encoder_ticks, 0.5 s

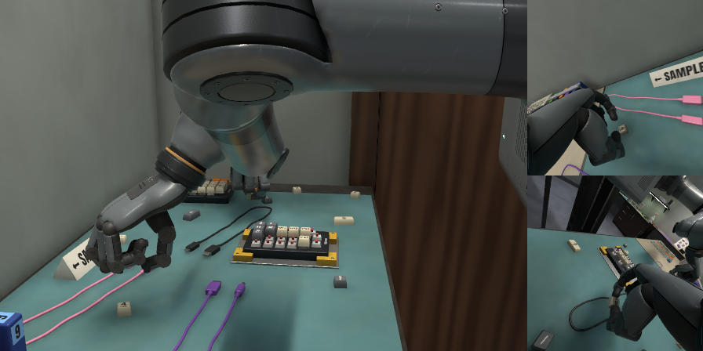R joints 66 68 -69 83 127 -87 -101, 536 -269 40, 0 1 -100, -58 82 1, 4, tips 17 31 107, 25 60 109, 6 45 66, -13 41 59. L joints 86 52 -98 115 52 -86 127, 575 110 50, 1 0 -100, -79 -62 -1, 9, tips 17 -29 108, 26 -64 109, 6 -44 75, -13 -40 67. Torso joints 577. Camera 243 672 348, 26 -93 -26, -96 -27 0
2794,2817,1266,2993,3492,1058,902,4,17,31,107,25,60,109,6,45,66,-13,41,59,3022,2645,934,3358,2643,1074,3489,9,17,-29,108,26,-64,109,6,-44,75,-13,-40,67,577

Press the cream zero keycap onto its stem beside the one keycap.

2806,2818,1246,2990,3501,1067,895,0,18,35,106,25,56,107,6,45,66,-13,41,59,3056,2556,925,3445,2557,1159,3352,9,17,-29,108,25,-64,109,6,-44,75,-13,-40,66,580
